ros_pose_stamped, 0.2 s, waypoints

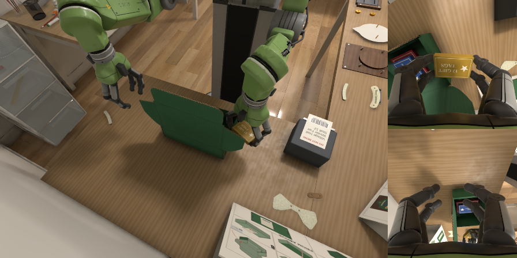R 532 -199 986, -1 10 -99, -99 13 2, 45, tips 18 -31 147, 18 30 146, -18 30 146, -18 -31 147. L 478 173 910, 0 0 -100, 45 89 0, 70, tips 18 45 147, 18 -41 146, -18 -42 147, -18 43 147. Base. Camera 830 180 1463, -46 -25 -85, -39 92 -6
right_pose: {position: {x: 0.5321, y: -0.1994, z: 0.9856}, orientation: {x: -0.660, y: 0.750, z: 0.040, w: 0.032}}
right_gripper: {position: 0.0450}
right_thumb: {thumb_x: 0.0184, thumb_y: -0.0310, thumb_z: 0.1465}
right_index: {index_x: 0.0184, index_y: 0.0300, index_z: 0.1461}
right_middle: {middle_x: -0.0184, middle_y: 0.0299, middle_z: 0.1461}
right_ring: {ring_x: -0.0184, ring_y: -0.0309, ring_z: 0.1467}
left_pose: {position: {x: 0.4777, y: 0.1726, z: 0.9096}, orientation: {x: -0.231, y: -0.973, z: -0.002, w: 0.002}}
left_gripper: {position: 0.0695}
left_thumb: {thumb_x: 0.0183, thumb_y: 0.0448, thumb_z: 0.1471}
left_index: {index_x: 0.0184, index_y: -0.0407, index_z: 0.1465}
left_middle: {middle_x: -0.0184, middle_y: -0.0417, middle_z: 0.1468}
left_ring: {ring_x: -0.0184, ring_y: 0.0433, ring_z: 0.1466}
base: {forward: 0.0000, left: 0.0000, turn_left: 0.000}

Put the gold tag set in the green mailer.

right_pose: {position: {x: 0.5320, y: -0.1991, z: 0.9858}, orientation: {x: -0.660, y: 0.750, z: 0.040, w: 0.032}}
right_gripper: {position: 0.0453}
right_thumb: {thumb_x: 0.0184, thumb_y: -0.0305, thumb_z: 0.1473}
right_index: {index_x: 0.0184, index_y: 0.0303, index_z: 0.1462}
right_middle: {middle_x: -0.0184, middle_y: 0.0302, middle_z: 0.1461}
right_ring: {ring_x: -0.0184, ring_y: -0.0310, ring_z: 0.1459}
left_pose: {position: {x: 0.4772, y: 0.1095, z: 0.9070}, orientation: {x: -0.141, y: -0.990, z: 0.002, w: 0.000}}
left_gripper: {position: 0.0547}
left_thumb: {thumb_x: 0.0183, thumb_y: 0.0376, thumb_z: 0.1469}
left_index: {index_x: 0.0184, index_y: -0.0255, index_z: 0.1447}
left_middle: {middle_x: -0.0184, middle_y: -0.0252, middle_z: 0.1449}
left_ring: {ring_x: -0.0184, ring_y: 0.0239, ring_z: 0.1446}
base: {forward: -0.0001, left: 0.0000, turn_left: 0.000}
